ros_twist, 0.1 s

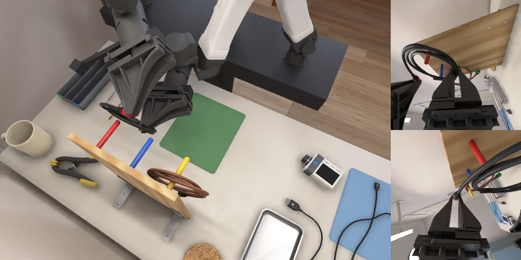R 549 101 314, 68 71 -18, -41 16 -90, 14. L 528 71 179, 96 29 1, -6 22 -97, 10. Camera 666 315 661, -35 -25 -90, -50 87 -5

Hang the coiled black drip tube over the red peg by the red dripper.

right_twist: {linear: {x: 0.115, y: 0.004, z: -0.047}, angular: {x: 0.00, y: -0.14, z: 0.00}}
right_gripper: {position: 0.004}
left_twist: {linear: {x: 0.115, y: -0.013, z: -0.029}, angular: {x: 0.08, y: -0.11, z: -0.06}}
left_gripper: {position: 0.007}
